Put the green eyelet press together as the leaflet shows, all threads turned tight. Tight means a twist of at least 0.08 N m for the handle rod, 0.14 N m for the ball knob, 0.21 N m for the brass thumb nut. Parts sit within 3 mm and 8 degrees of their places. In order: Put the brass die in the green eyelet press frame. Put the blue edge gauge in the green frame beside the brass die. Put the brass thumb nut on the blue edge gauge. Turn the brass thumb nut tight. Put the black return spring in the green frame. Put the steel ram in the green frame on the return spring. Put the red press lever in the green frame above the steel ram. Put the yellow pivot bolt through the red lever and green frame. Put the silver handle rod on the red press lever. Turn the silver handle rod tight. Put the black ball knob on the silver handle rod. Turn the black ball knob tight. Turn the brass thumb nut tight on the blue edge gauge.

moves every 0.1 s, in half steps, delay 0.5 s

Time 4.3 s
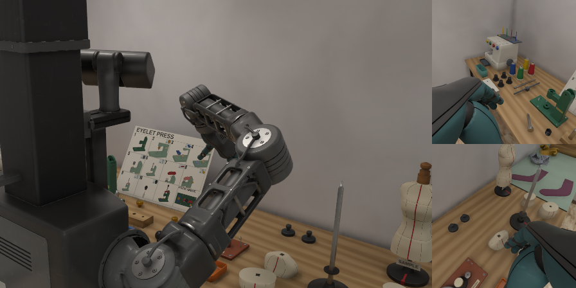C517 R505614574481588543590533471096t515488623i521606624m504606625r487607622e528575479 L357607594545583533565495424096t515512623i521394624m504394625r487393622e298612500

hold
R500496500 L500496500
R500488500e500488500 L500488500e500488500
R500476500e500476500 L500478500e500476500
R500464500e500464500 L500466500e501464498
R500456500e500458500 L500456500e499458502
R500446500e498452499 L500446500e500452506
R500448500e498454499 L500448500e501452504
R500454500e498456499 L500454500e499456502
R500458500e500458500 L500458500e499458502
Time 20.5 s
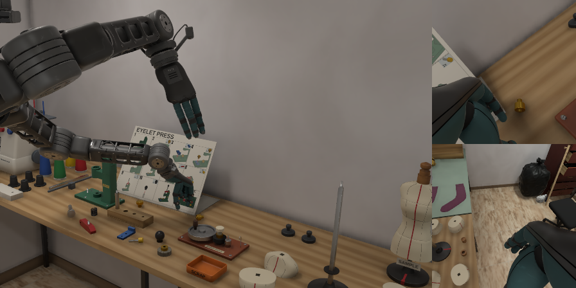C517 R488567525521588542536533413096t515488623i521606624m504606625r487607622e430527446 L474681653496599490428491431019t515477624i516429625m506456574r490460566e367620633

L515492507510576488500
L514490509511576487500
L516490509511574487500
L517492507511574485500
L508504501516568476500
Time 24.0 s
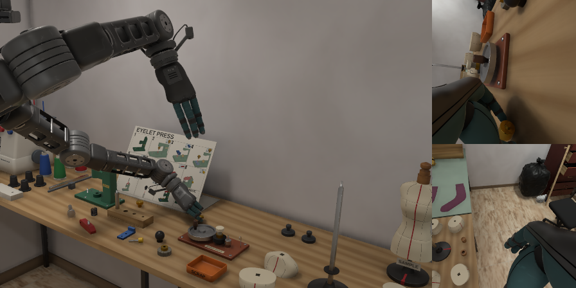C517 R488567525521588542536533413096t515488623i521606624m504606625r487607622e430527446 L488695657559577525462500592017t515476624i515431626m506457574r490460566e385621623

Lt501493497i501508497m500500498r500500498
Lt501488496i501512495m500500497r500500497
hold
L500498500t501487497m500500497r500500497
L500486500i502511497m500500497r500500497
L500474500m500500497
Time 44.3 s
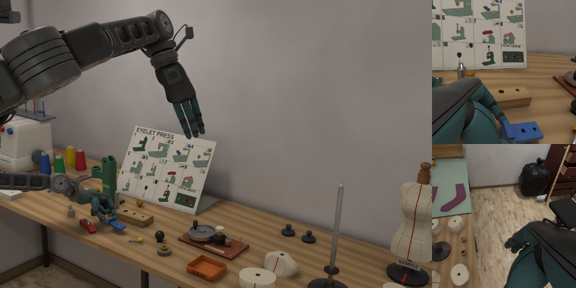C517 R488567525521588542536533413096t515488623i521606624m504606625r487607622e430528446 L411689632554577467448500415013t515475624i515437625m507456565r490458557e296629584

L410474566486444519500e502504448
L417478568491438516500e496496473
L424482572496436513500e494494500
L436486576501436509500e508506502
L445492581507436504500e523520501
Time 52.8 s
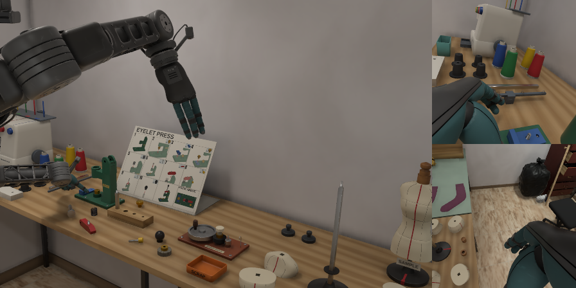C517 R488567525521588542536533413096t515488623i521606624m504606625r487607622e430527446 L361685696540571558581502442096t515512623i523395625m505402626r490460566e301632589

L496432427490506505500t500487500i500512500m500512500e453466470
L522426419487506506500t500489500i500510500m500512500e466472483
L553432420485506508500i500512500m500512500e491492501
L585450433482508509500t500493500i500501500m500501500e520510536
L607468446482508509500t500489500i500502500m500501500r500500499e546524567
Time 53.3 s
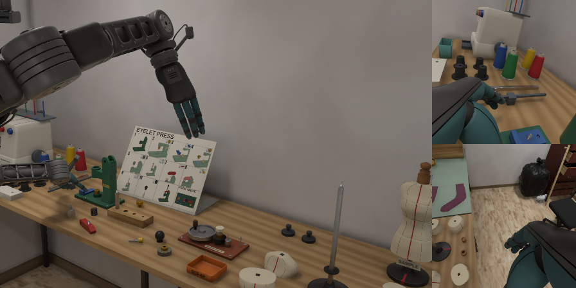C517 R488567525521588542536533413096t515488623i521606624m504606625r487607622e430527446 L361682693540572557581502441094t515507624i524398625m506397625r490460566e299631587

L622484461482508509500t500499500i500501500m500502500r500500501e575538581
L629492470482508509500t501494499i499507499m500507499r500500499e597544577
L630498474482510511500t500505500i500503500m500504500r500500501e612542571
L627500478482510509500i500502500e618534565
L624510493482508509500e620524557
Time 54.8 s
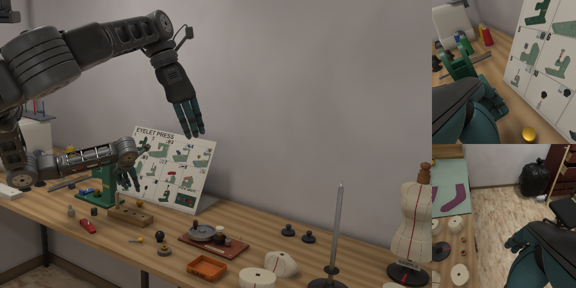C517 R488567525521588542536533413096t515488623i521606624m504606625r487607622e430528446 L423676676527595516569492428054t515488624i524419625m506418625r490460566e344637616

hold
L502510501t500495500i500505500m500505500
L503522503
L503528503t500495500i500505500m500505500
L504526501t500496500i500505500m500505500
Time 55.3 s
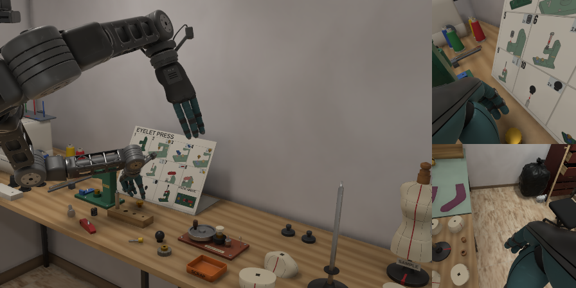C517 R488567525521588542536533413096t515488623i521606624m504606625r487607622e430527446 L426685682527595514569491428054t515488624i524419625m506418625r490460566e349637616

L506524502t500496500i500505500m500505500
L506520502t500496500i500505500m500505500
L504512501t500496500i500505500m500505500
Lt500496500i500505500m500505500
Lt500496500i500505500m501505500
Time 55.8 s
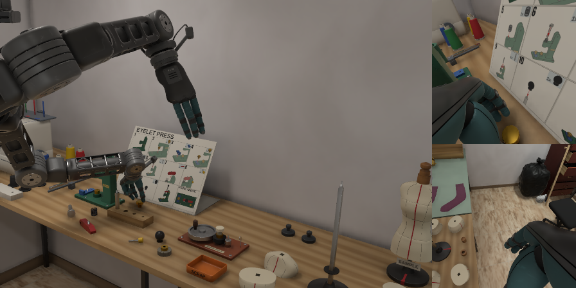C517 R488567525521588542536533413096t515488623i521606624m504606625r487607622e430527446 L427689682527595514569491428044t515483624i524424625m506423625r490460566e350637616

Lt500496500i500505500m501505500
Lt500496500i500505500m500505500
Lt500496500i500505500m500506500
Lt499500500i500506500m500501500
L500498500i500504500
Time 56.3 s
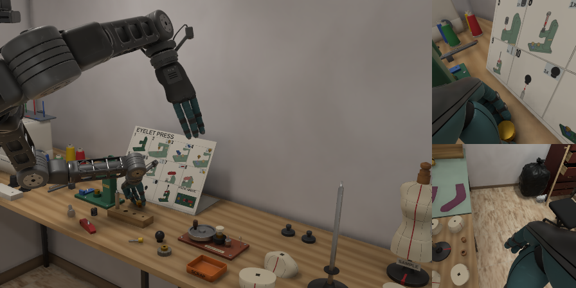C517 R488567525521588542536533413096t515488623i521606624m504606625r487607622e430527446 L428693683527595514569491428031t515477624i524432625m506431625r490460566e352638615

L500488500t500494499i500502499m500503499r500500499
L500474500t502488497i499502498m500505498r500500497
L499468502t502491498i499501499m500504499
L499470502t502492498i499503499r500500497
L498482499t501492498i499505499m499505498r500500497
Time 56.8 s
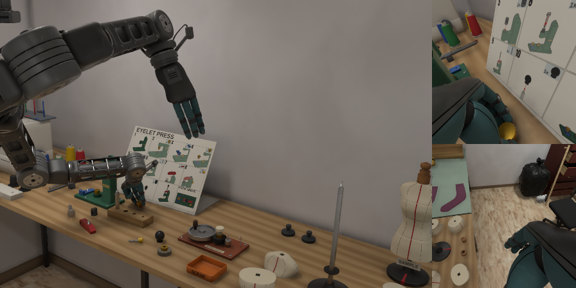C517 R488567525521588542536533413096t515488623i521606624m504606625r487607622e430527446 L428692683527595514569491428024t515476625i524439626m507436626r490460566e351638615

Lt500491498
Lt500490498i499506498m499506497r500500497
Lt500489497r500499497
L501498498
L497482491r500499497e492498506
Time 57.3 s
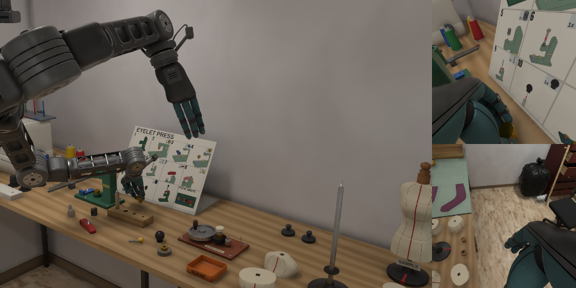C517 R488567525521588542536533413096t515488623i521606624m504606625r487607622e430527446 L428686683527595514569491428021t516473624i524437625m507436626r490460563e351637616

L493462477499500502500e484498505
L485442455499500504500e475502498
L475428435497500503500r500499499e467504492
L455424429496498505500e456504488
L434426437496498505500e445500489
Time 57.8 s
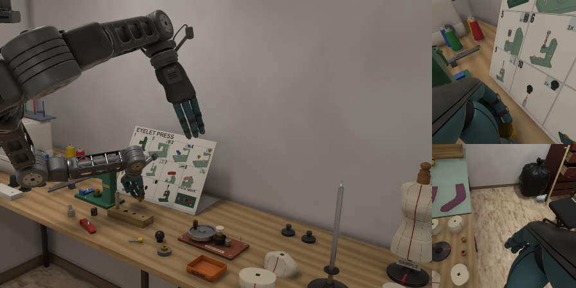C517 R488567525521588542536533413096t515488623i521606624m504606625r487607622e430527446 L427686682527595514569491428020t515473624i523438625m506437625r490459559e351637616

L410446465496498507500e428496488
L390468496496500507500e414490485
L380486520496498507500e409486482
L378496532496498507500e411482478
L382500536498498508500e416478473
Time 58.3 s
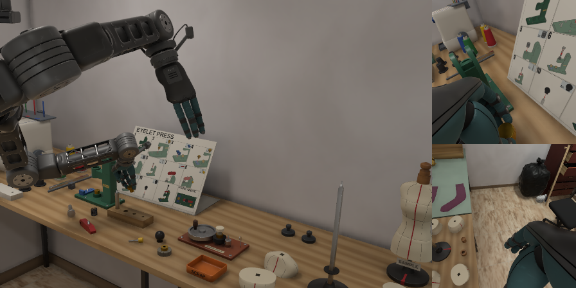C517 R488567525521588542536533413096t515488623i521606624m504606625r487607622e430527446 L420669668524596512569492428020t515473624i523438625m506437625r490458556e343638615

L381500538498498508500e421476471
L381500538498498508500e426476468
L381500538498498508500e433474468
L385506543498498508500e444474472
L398516556498498508500e459476485
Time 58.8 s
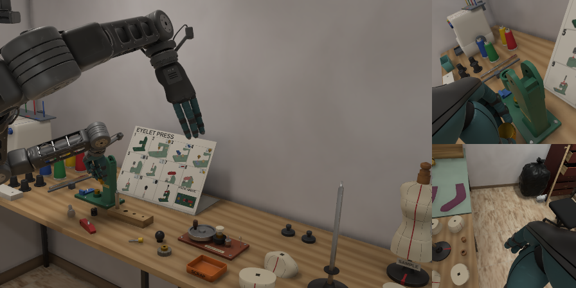C517 R488567525521588542536534413096t515488623i521606624m504606625r487607622e430528446 L391663670519598509570493429020t515473624i523438625m506437625r490458556e321635611

L436536574498500506500e493486515
L480552590498500506500e526496544
L519558592499498504500e549502562
L540554580499498504500
L551542558
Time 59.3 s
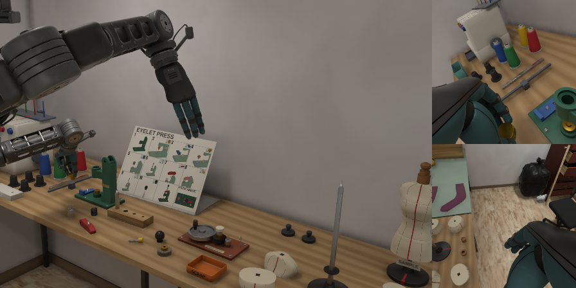C517 R488567525521588542536533413096t515488623i521606624m504606625r487607622e430527446 L360664681512599507572496431020t515473624i523438625m506437625r490458556e303628603

L555532539
L553522523
L543514516
L525506508
L508502502499500502500
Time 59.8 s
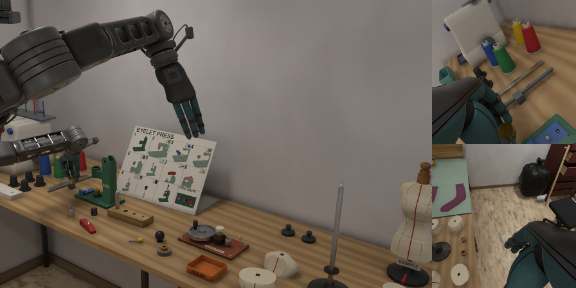C517 R488567525521588542536533413096t515488623i521606624m504606625r487607622e430528446 L359677702508600504573497431020t515473624i523438625m506437625r490458556e309627613

hold
hold
L503498499
hold
L504502499501500503500
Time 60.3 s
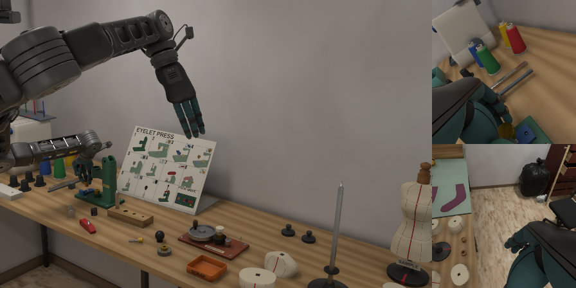C517 R488567525521588542536533413096t515488623i521606624m504606625r487607622e430528446 L369681707508600505573497431020t515473624i523438625m506437625r490458556e321628620

L506506500501500504500
L506512500500500506500
L507518498
L507520498
L507518498
L508516496t504490498r500499499
hold
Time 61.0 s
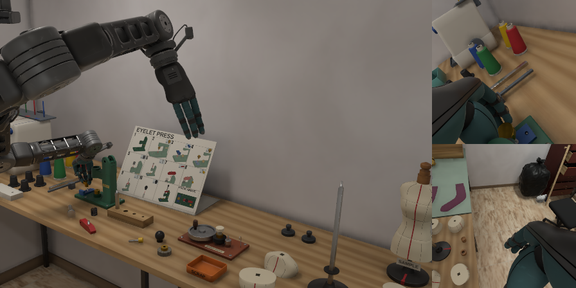C517 R487567525521588542536533413096t515488623i521606624m504606625r487607622e430528446 L369682707506600505573499431020t514473624i523438625m506436625r490458556e321628621

L506514494
hold
hold
L506496494e500494506
L506480494e497490510
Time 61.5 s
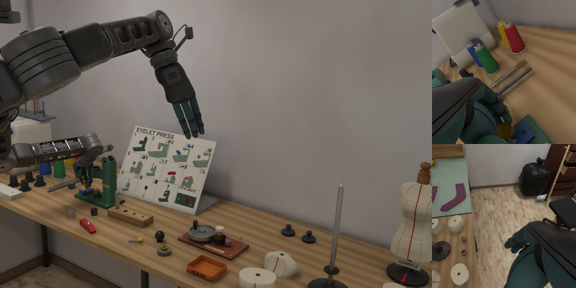C517 R487567526521588542536534413096t515488623i521606624m504606625r487607622e430528446 L369684707505600505573500431020t513473624i523439625m506436625r490457556e322629620

L508480496
L508486501
hold
hold
L510500501505500504500
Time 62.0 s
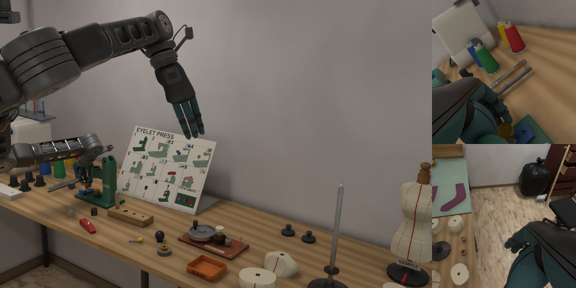C517 R487567525521588542536534413096t515488623i521606624m504606625r487607622e430528446 L369683707505600505573499431020t514472624i523438625m506436625r490457555e322628621

L513504500509500505500
L513514498
L512520495
L512522495
L511518497
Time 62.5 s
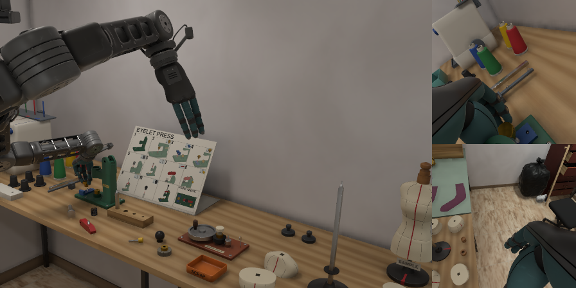C517 R487567525521588542536533413096t515488623i521606624m504606625r487607622e430527446 L369681706505600505573500431020t515472624i524438625m506436625r490457555e321627621

hold
L512514495501498504500
Lt502490498
hold
L511510493
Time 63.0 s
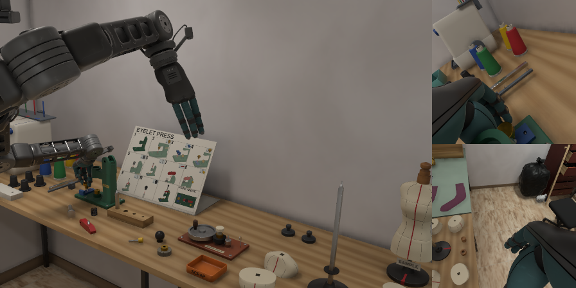C517 R487567525521588542536534413096t515488623i521606624m504606625r487607622e430527446 L369684707504600508572503431020t514472624i524438625m506436625r490457555e321628620

L511496493
L511480493
L511480497
L513486500
hold
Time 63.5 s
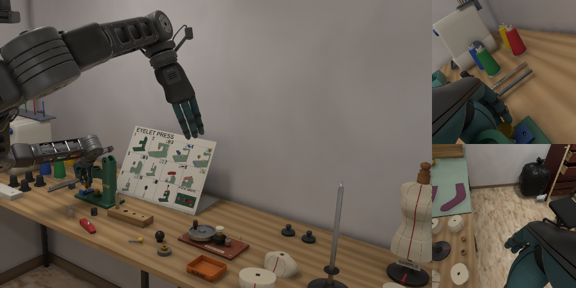C517 R487567526521588542536534413096t515488623i521606624m504606625r487607622e430527446 L369684707504600509572503431020t513472624i523438625m506436625r490457555e321628620

hold
L515494499
L519494500
L519494500501500503500
hold
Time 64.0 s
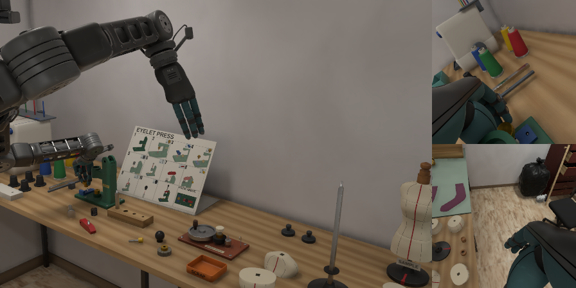C517 R487567525521588542536534413096t515488623i521606624m504606625r487607622e430527446 L369681706503600508573504431020t513472624i524438625m506435625r490457555e321628620

L517494499
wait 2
L523492499499500504500
L528492496
hold
L528492498499498502500
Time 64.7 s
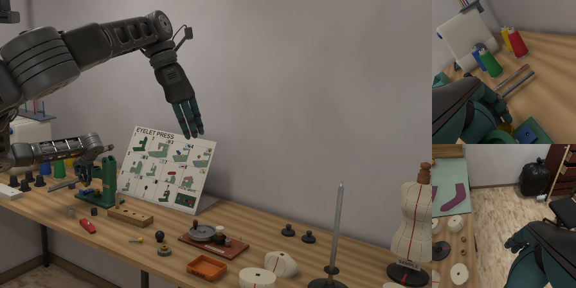C517 R487567525521588542536534413096t515488623i521606624m504606625r487607622e430527446 L369681706502600508573504431020t512471624i524438625m506435625r490457555e321628621

hold
hold
L532490498
L539488498
L539488498503500505500
hold
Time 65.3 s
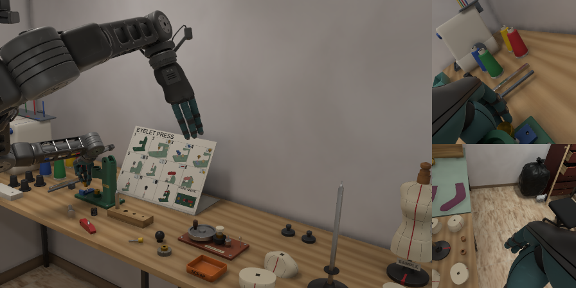C517 R487568525521588542536534413096t515488623i521606624m504606625r487607622e430527446 L369681706502600507573504431019t511470624i524437625m506434626r490457555e322628621

hold
L544488495504498506500
L550486495506498508500e525494521
hold
hold
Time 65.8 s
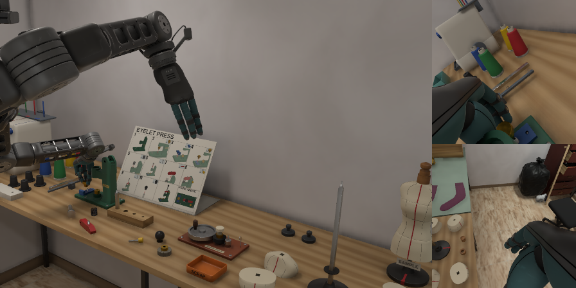C517 R486568525521588542536534413096t515488623i521606624m504606625r487607622e430527446 L369681706502600507573504431019t510469624i524437625m506433626r490457555e323628621

hold
L557486493503500509500
L563486493505500512500
hold
L564486491
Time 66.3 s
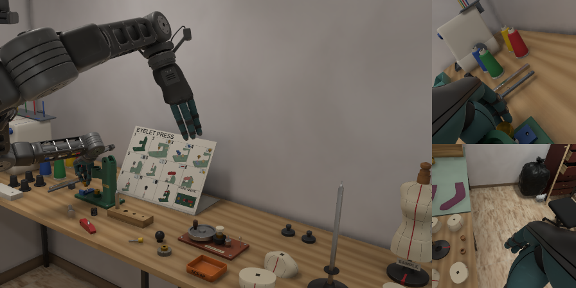C517 R486568526520588542535534413096t515488623i521606624m504606625r487607622e430528446 L369681706501600508573504432019t510469624i524437625m506433626r490457555e322628622

hold
hold
L570484491505498518500
L575484488506498521500
L524500497501500498500
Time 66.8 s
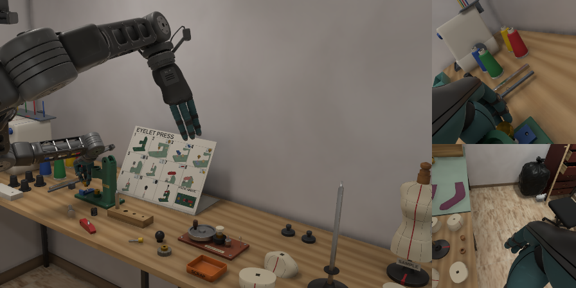C517 R486568526520588542535534413096t515488623i521606624m504606625r487607622e430527446 L369681706502600508573504431019t509469624i524437625m506433626r490457555e323628622

L525500495499500497500
hold
hold
L529498495
hold
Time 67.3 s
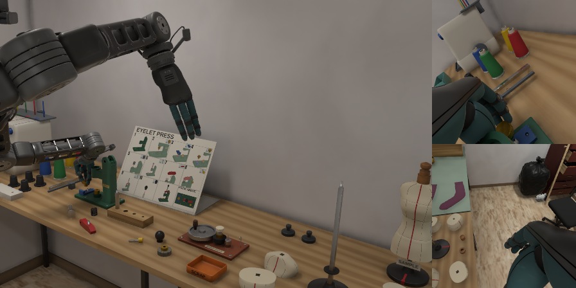C517 R485568526520588542535534413096t515488623i521606624m504606625r487607622e430527446 L369681707500600508573505432018t508468624i524437625m506432626r490457555e324628622

L524498497
L518498502503500505500
L516496503503510505500
L516496501503524505500
L515496499503532505500
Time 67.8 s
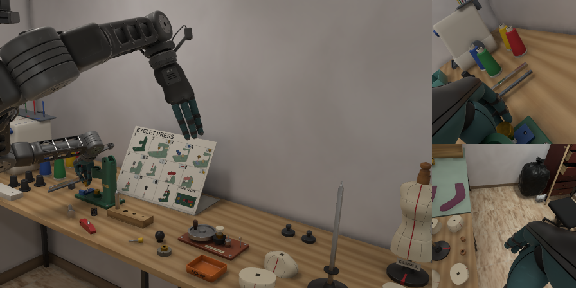C517 R487568525521588542535534413096t515488623i521606624m504606625r487607622e430527446 L370681706505600506573501431019t509469624i524437625m506433626r490457555e322628621

L514496496501536504500
L512496495501538504500t502491497m500507498
L510498495501538503500e465480497
L509500492501538503500e463478497
L506500494503538503500t500490497i499505499e466478495
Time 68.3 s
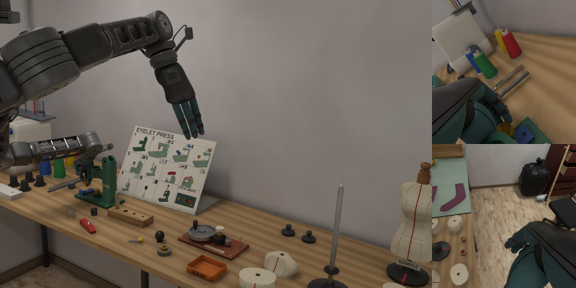C517 R487567525521588542535534413096t515488623i521606624m504606625r487607622e430528446 L370681707505600507566502425019t511470624i524438625m506434626r490457555e319627620

L506498496503536503500
L503498497502532501500
L501500498502524501500t499490497
hold
hold
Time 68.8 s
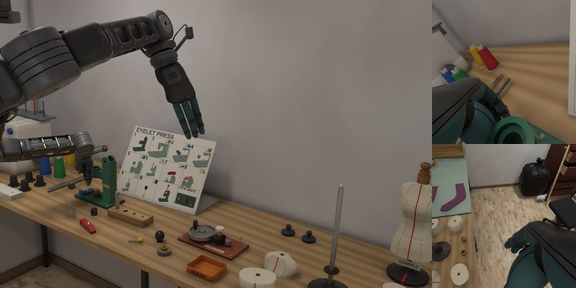C517 R488567525521588542536534413096t515488623i521606624m504606625r487607622e430528446 L371680707506600505538502408020t513472624i524438625m506435626r490457555e311623619

hold
hold
hold
L497500501
hold
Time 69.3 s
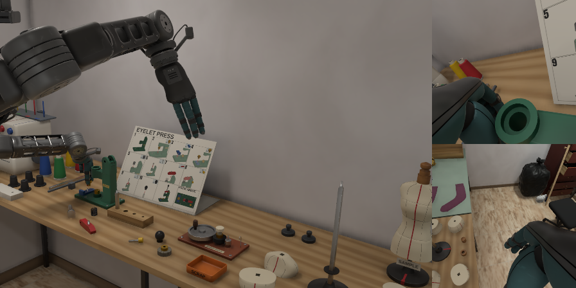C517 R488567525521588542536533413096t515488623i521606624m504606625r487607622e430527446 L372680706506600505515504401020t511472624i523439625m506435626r490457555e305619618

hold
hold
L496498501500512500500
L494498500500524500500
L494498498502532501500
L497500497503534499500
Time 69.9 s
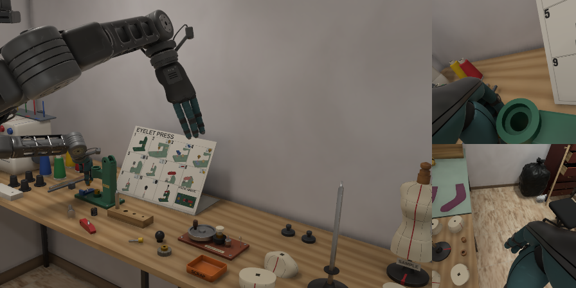C517 R488567525521588542536533413096t515488623i521606624m504606625r487607622e430527446 L371680707506600505515504401020t510472624i523439625m506435626r490457555e305619618

L499502497503532499500e479486493
L499504497503526499500e489500488
L501502498502516501500
L501500498500506500500
hold
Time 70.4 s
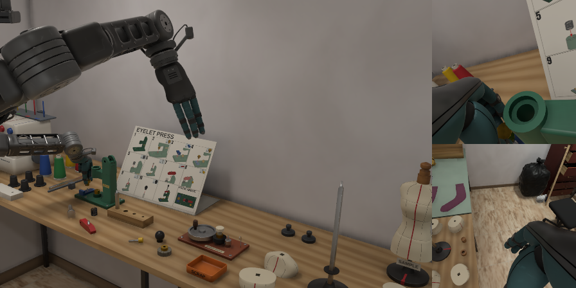C517 R488567525521588542536533413096t515488623i521606624m504606625r487607622e430527446 L370680706506600504501504400020t510472624i523439625m506435626r490457555e302616618

hold
L498506499
L500510500
L500516500
L500518500
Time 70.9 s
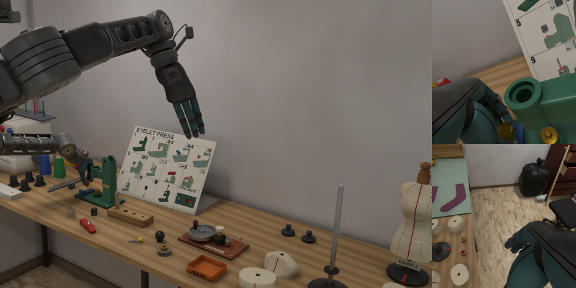C517 R488567525521588542536533413096t515488623i521606624m504606625r487607622e430527446 L370681706507600504482506402020t510472624i523439625m506435626r490457555e299615616

L500518500
L500514500
hold
hold
hold
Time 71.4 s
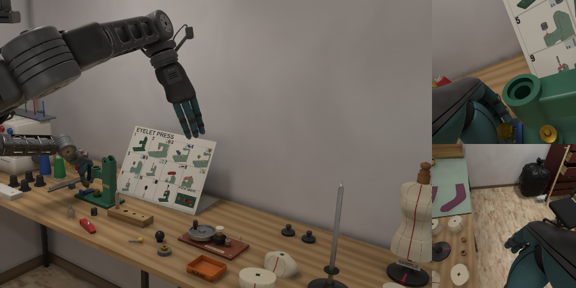C517 R488567525521588542536533413096t515488623i521606624m504606625r487607622e430527446 L370683706508600504482505402020t510472624i523439625m506435626r490457555e299616616

Le503504499
Le511526485
L500500500e523548467
L500500500e532558460
Le538558460
L499500502e544556462
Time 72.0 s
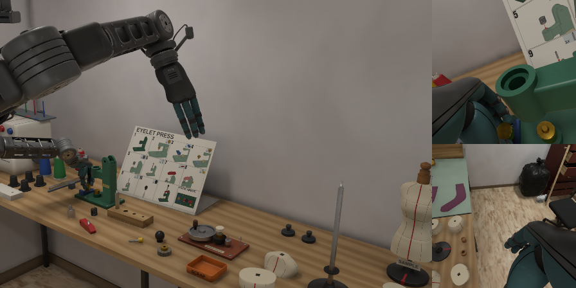C517 R488567525521588542536533413096t515488623i521606624m504606625r487607622e430527446 L370685706508600504482506402020t510472624i523439625m506435626r490457555e300617616

Le550552463
Le553548465
Le547538471
hold
hold
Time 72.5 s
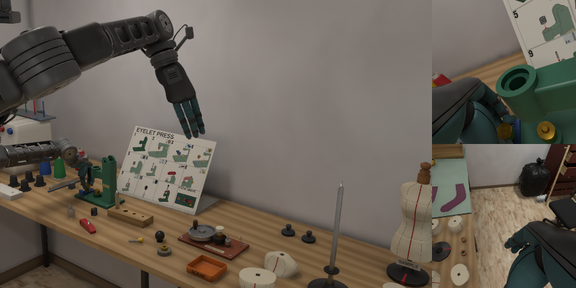C517 R488567525521588542536533413096t515488623i521606624m504606625r487607622e430528446 L370685706508600504482505402020t510472624i523439625m506435626r490457555e306628608

hold
hold
L500500500500536500500
L498502499500572500500t500487497i500504499e438446543
L496502499500588500500m501507498
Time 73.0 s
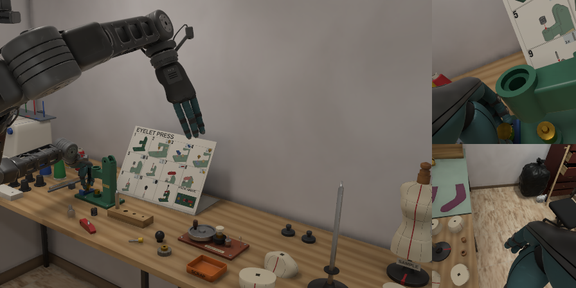C517 R488567525521588542536533413096t515488623i521606624m504606625r487607622e430528446 L370686706508600504482505402020t510472624i523439625m506435626r490457555e317638601

L497502497500586500500t500486497e466440561
L496502499497586501500
L498502499498588499500i499504498
L498500499501580498500m499508497
L500500500501548498500
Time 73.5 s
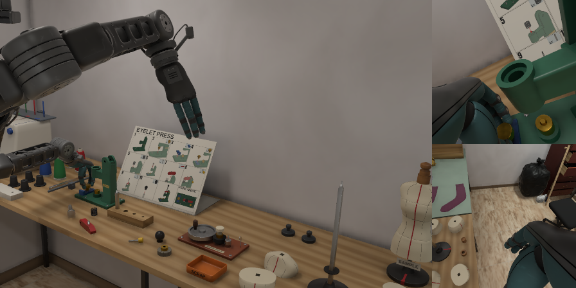C517 R488567525521588542536533413096t515488623i521606624m504606625r487607622e430528446 L370686706508600502459505409020t510472624i523439625m506435626r490457555e311633605

hold
hold
L500500500500498500500t500489497m500507498
L500500500498492499500t500495499i500502500m500503499
L499502502491476501500t500501500i500499500m500499500
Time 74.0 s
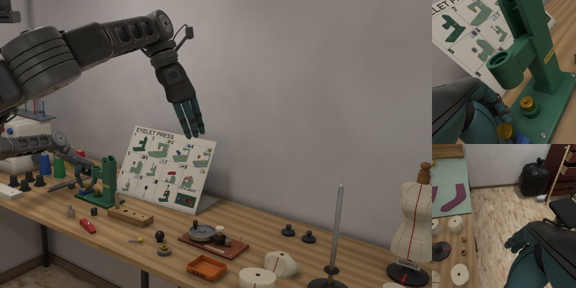C517 R488567525521588542536533413096t515488623i521606624m504606625r487607622e430527446 L370685705507600495407505463019t510471624i524439625m507435626r490457555e309621620

L499502504484458503500t500503500i500497500m500497500
L498502508477434501500t501504500i500495500m500496500
L496502507472414497500e486512477
L494502504473400493500i500498500e508548450
L495500503478394491500e545584424
